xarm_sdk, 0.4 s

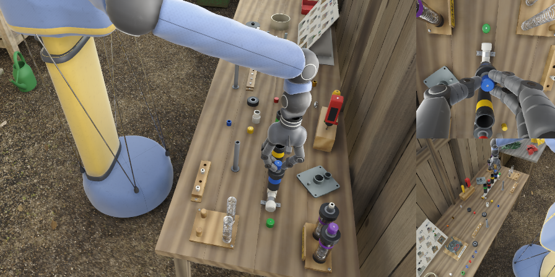R 828 -562 168, -3 0 -100, -100 5 3, 11, tips 0 -17 175, 15 14 177, -15 18 177. Base. Camera 720 -1337 1019, -11 70 -70, 99 16 0
arm.set_servo_cartesian([827.6, -561.8, 168.3, 178.3, 0.1, -92.6])
arm.set_gripper_position(60)
arm.move_thumb(0.0, -17.4, 174.9)
arm.move_index(15.2, 14.3, 176.8)
arm.move_middle(-15.2, 17.6, 176.6)
base.move(0.0, 0.0, 0.0)

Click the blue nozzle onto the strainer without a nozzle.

arm.set_servo_cartesian([827.4, -562.0, 171.8, 178.2, 0.0, -92.5])
arm.set_gripper_position(0)
arm.move_thumb(0.0, -6.5, 171.0)
arm.move_index(15.2, 5.5, 174.1)
arm.move_middle(-15.2, 8.1, 174.2)
